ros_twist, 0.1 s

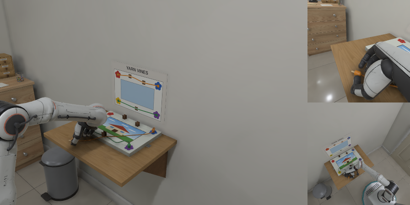R 533 275 6, -33 34 -88, 70 71 1, 15, tips 24 41 154, 24 92 157, 9 61 105, -14 57 93, -30 55 85. Base. Camera -66 -666 690, 75 54 -39, 60 -80 4

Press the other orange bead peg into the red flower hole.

twist: {linear: {x: -0.003, y: 0.003, z: -0.016}, angular: {x: 0.00, y: 0.00, z: 0.00}}
gripper: {position: 0.014}
thumb: {thumb_x: 0.000, thumb_y: 0.000, thumb_z: 0.000}
index: {index_x: 0.000, index_y: 0.000, index_z: 0.000}
middle: {middle_x: 0.000, middle_y: 0.000, middle_z: 0.000}
ring: {ring_x: 0.000, ring_y: 0.000, ring_z: 0.000}
little: {little_x: 0.000, little_y: 0.000, little_z: 0.000}
cmd_vel: {linear: {x: 0.000, y: 0.000}, angular: {z: 0.00}}
